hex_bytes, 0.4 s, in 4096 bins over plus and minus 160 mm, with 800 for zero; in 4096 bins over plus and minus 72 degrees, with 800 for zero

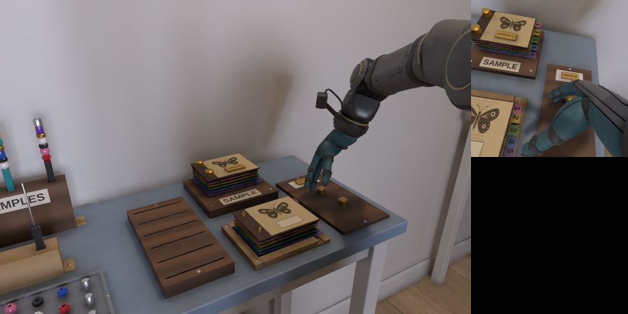R 156 334 626, -33 77 -54, -11 53 84, 81, tips 13 -8 104, 20 87 105, 6 88 106. Base. Camera 399, -1 40 92, 100 2 0

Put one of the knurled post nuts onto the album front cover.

7C68877A07906CF5E57337FB8CE8047FF7318037FF737800800800800
